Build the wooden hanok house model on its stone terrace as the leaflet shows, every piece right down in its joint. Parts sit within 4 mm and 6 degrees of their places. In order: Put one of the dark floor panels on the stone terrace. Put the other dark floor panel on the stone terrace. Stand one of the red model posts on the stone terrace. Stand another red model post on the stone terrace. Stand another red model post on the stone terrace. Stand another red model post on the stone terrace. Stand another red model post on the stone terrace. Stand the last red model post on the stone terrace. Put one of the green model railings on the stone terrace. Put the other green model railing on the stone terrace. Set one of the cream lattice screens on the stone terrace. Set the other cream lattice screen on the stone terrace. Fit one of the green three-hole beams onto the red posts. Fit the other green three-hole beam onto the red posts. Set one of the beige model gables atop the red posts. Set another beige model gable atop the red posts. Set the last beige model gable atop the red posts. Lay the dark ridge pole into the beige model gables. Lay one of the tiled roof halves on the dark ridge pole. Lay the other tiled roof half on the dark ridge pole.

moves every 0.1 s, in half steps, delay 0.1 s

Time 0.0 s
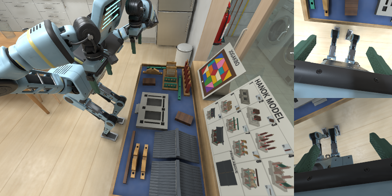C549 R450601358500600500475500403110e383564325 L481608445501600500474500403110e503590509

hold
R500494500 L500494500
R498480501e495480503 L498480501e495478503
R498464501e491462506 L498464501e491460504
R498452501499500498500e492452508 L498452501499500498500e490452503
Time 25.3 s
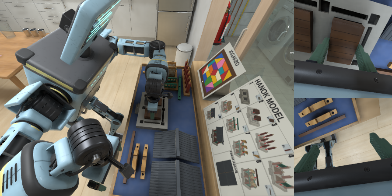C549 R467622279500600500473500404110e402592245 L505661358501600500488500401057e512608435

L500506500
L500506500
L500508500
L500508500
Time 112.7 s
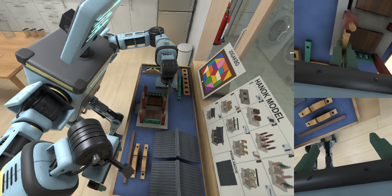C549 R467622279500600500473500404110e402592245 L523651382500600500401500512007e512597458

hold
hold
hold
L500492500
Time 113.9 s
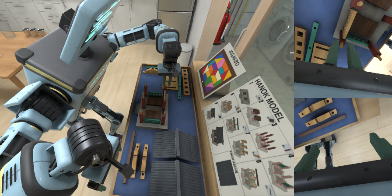C549 R467622278500600500473500404110e402592245 L525633391500600500400500495019e509589466

L517504568502464500500
L515502568502462500500
L516502570500462500500e476502558
L516502570500464500503e474498556
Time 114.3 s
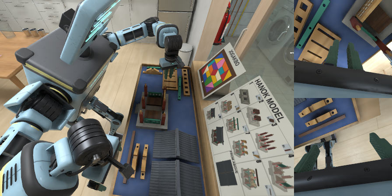C549 R467622278500600500473500404110e402592245 L529633406501600500406501467019e506590479

L518504570500462500500
L518504570500462500500
L516504570500462500500
L515502568500464500500
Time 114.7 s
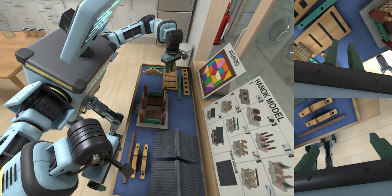C549 R467622279500600500473500404110e402592245 L532634421501600500418500442022e500591490

L516502570500464500500
L518502570500462500500
L518502570500462500500
L518502570500462500500e470500534
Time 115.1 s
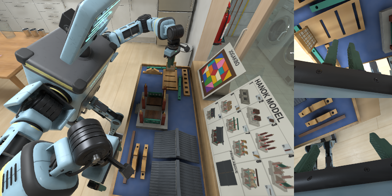C549 R467622279500600500473500404110e402592245 L536635436501600499437500422022e494594500

L517504568500462500500
L517502568500464500500
L516504570502464502500
L515508568502464500503
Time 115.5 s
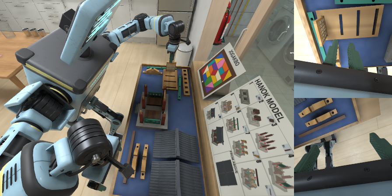C549 R467622279500600500473500404110e402592245 L540635451501600499461499408022e488595507

L516518562500466500500
L513528548500474500500
L507536527500486500500
L502534510
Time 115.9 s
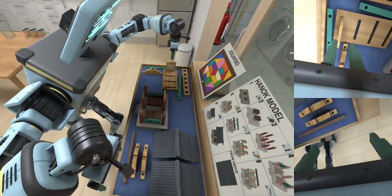C549 R467622279500600500473500404110e402592245 L543639464500600499485499401025e483597511

L500518502
hold
hold
L500512500500498500500
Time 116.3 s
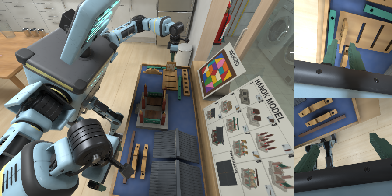C549 R467622279500600500473500404110e402592245 L543643466500600499487499401025e483599512

L500526500
L498538500
L500538500
L500536500
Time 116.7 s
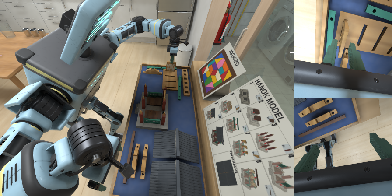C549 R467622279500600500473500404110e402592245 L543649466500600500488500401025e482600513

L500528500
L498516500
Le500492502
L500500500
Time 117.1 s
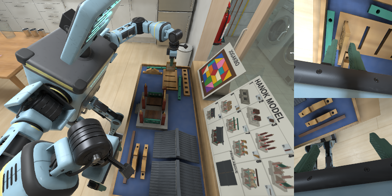C549 R467622279500600500473500404110e402592245 L543654466500600499488499401025e482602513

L502498500500500500475
hold
L500500500
hold
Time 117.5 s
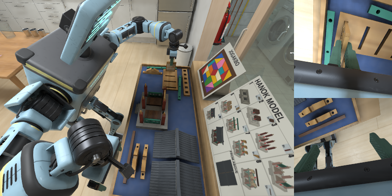C549 R467622279500600500473500404110e402592245 L543654466500600499488499401008e482601513

L500498500
L500488500
L500474500
L500464500
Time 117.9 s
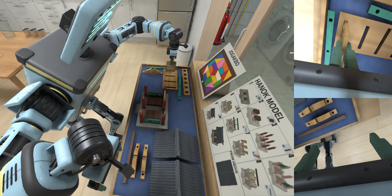C549 R467622279500600500473500404110e402592245 L543652466500600499488499401007e482601513

L499460496
L497450482500506500500
L493444463500514500500
L488450439500526500500
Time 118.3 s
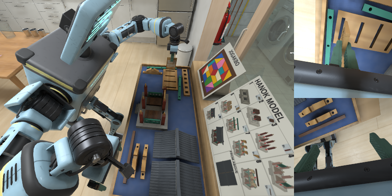C549 R467622279500600500473500404110e402592245 L543643463500600499485499401007e483599512

L485462421500534500500
L481470412500536500500e534476463
L481470412500536500500
L481468412500536500500
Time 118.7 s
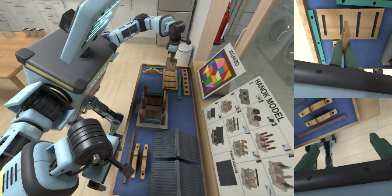C549 R467622279500600500473500404110e402592245 L539634446501600500461500408007e489595506

L481470414500536500500
L481470414500536500500
L481470414500536500500e534476443
L482470416500534500500e529472441
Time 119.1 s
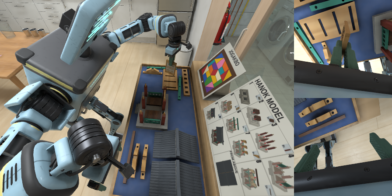C549 R467622279500600500473500404110e402592245 L535628428501600500438500422007e497590495

L481468414500536500500
L481468414498536500500
L481470414498536500500
L483470414500536500500
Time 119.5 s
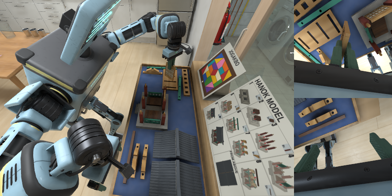C549 R467622279500600500473500404110e402592245 L531621409500600500419500441007e503585481

L484470416500534500500e516474426
L481468412500536500500e511472422
L481468412500536500500e509476419
L481470414500536500500e506482417
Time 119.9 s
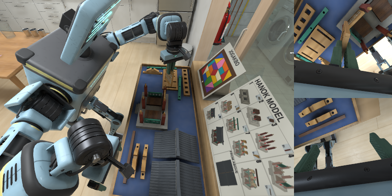C549 R467622279500600500473500404110e402592245 L527614391500600500406500465007e507580465

L481470414500536500500e501482418
L481470414500536498500e494480418
L481474414500534498500
L482494416500534500500
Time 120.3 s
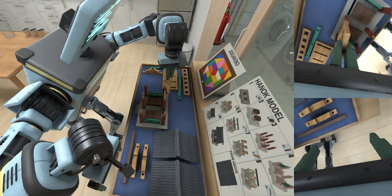C549 R467622279500600500473500404110e402592245 L523608372500600500400500491007e507576446

L485522421498532500500
L489558443498524500500
L494586469500514498500e511542484
L498602488e515546503
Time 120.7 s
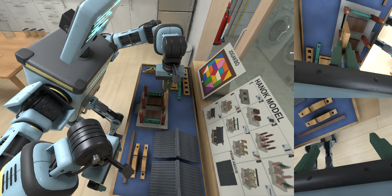C549 R467622278500600500473500404110e402592245 L520615357500600500401500511007e507578431

L500602498e516550509
L500596502e514548510
L500588502e510540510
L500566500
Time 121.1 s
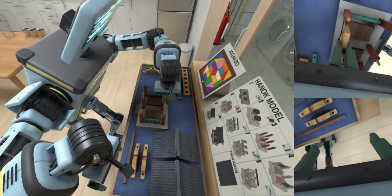C549 R467622279500600500473500404110e402592245 L520637357501600500401501513007e510589432

L500544500
L500522500
hold
hold
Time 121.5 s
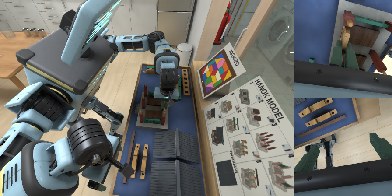C549 R467622279500600500473500404110e402592245 L520645357501600500401501512007e511594433

hold
L500502500
L500506500
L500508500
L500508500
L500508500498500502500
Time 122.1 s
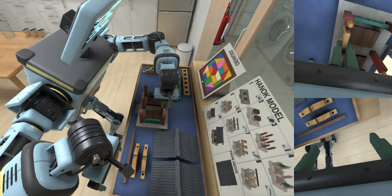C549 R467622279500600500473500404110e402592245 L520646357501600500401501512007e511594433

L500508500
L500506500500500500500
L500506500
L500506498
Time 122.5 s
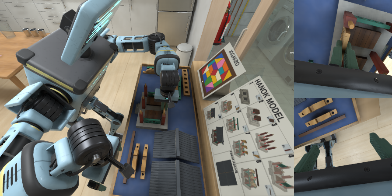C549 R467622279500600500473500404110e402592245 L520648357500600500401500512007e511595433

L500508500
L500508500
L500510500
L500510500
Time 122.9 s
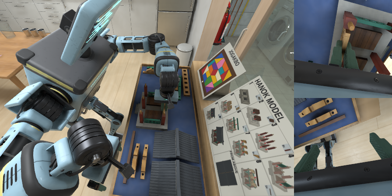C549 R467622279500600500473500404110e402592245 L520649356500600500401500513007e511596433

L500510500
L500506500
hold
hold
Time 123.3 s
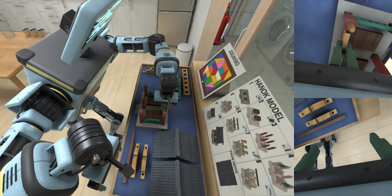C549 R467622279500600500473500404110e402592245 L520651356500600500401500512007e511597433

L500502500500500500512
hold
hold
hold
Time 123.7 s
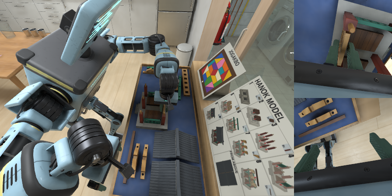C549 R467622279500600500473500404110e402592245 L520651356500600500401500513019e511597433

L500488500
L500466500
L501442504
L500422510500502500500e495458505
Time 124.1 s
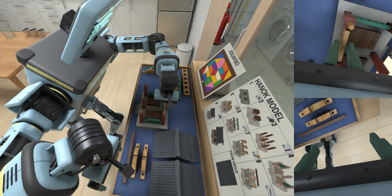C549 R467622279500600500473500404110e402592245 L520647356501600500401501512019e511596433

L498420531500512500500e497454525
L493436560500522500500e501468559
L492468585500530502500e505490580
L492494597500534502500e504504595
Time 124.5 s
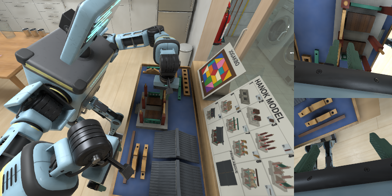C549 R467622278500600500473500404110e402592245 L519632366501600500403501523019e511588439

L491512600500536500500e501516598
L489518600500536500500e495520599
L489516600502536500503e488516594
L489518602502536502500e480516598
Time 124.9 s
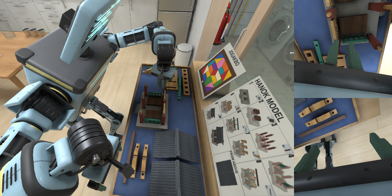C549 R467622279500600500473500404110e402592245 L517634387501600499412501548019e511590460

L491518600500536502500
L491518600500536500500
L489518600502536500500
L489516600502536500500
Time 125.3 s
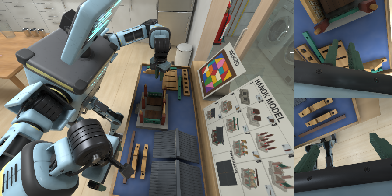C549 R467622279500600500473500404110e402592245 L515638409501600500428501570022e505595482

L491518600500536502500
L491518600500536502500e439514585
L491516600502536500500
L491516600502536500500
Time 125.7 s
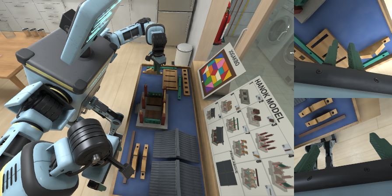C549 R467622279500600500473500404110e402592245 L513642430501600500450501587022e494599501

L490518598500536502503
L491518600500536500500
L491518600500536500500
L491516600500536500500
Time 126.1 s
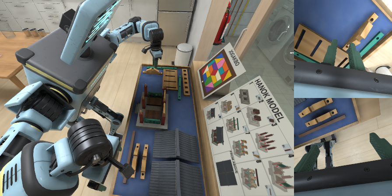C549 R467622279500600500473500404110e402592245 L511646452501600500475501597025e477603517

L490522598502536500500
L492532593502534500500
L493550579500528500500
L495566556500520500500
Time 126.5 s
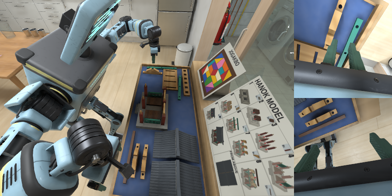C549 R467622279500600500473500404110e402592245 L509652472501600500500500600025e458605527

L496566531500512500500
L500552512500506500500
L501532504
L500514500
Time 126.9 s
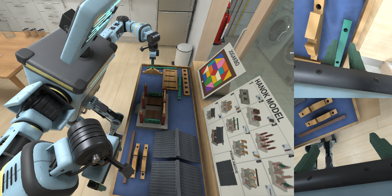C549 R467622279500600500473500404110e402592245 L508664478500600499508501600025e450605529

hold
hold
hold
L494510501
L488518502
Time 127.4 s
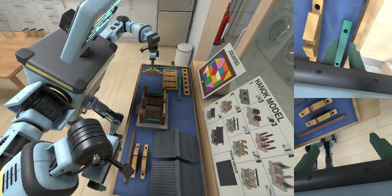C549 R467622279500600500473500404110e402592245 L508665478501600499508501600025e450605529

L490520502502500500500
L498516498
L498520498
L498526500
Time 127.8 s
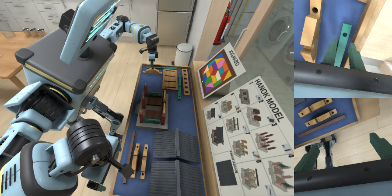C549 R467622278500600500473500404110e402592245 L507667478501600501508499600026e450605529

L498532500
L498536498496500503475
hold
L497536496
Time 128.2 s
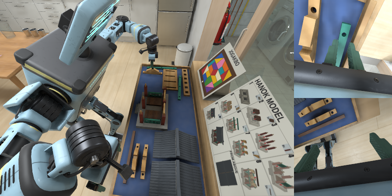C549 R466622278500600500473500404110e402592245 L507667479502600504507496600016e450605529

hold
L493534475
L493518475
L495496474e498506502
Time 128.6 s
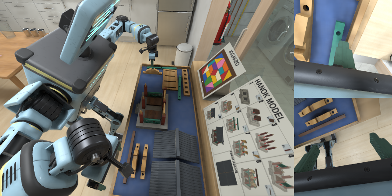C549 R467622279500600500473500404110e402592245 L507667481502600505507495600000e449605529

L495460476e496504503
L501418494e494498503
L498400490496496499500e506494499
L498400478498490500500
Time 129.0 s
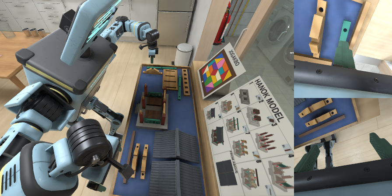C549 R467622278500600500473500404110e402592244 L507656478501600501508499600000e449605529

L494414448500482500500
L491436420500474500500
L487462403500466502500
L486480397500464502500
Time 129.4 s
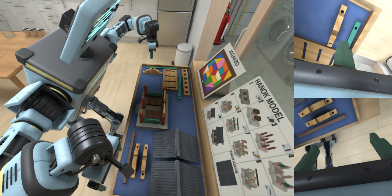C549 R467622279500600500473500404110e402592245 L505640465501600500492500600000e458604526

L485490393498462500500
Re500502500 L485492393498462500500e589478442
L483490391498462500500
L483488393500462500500
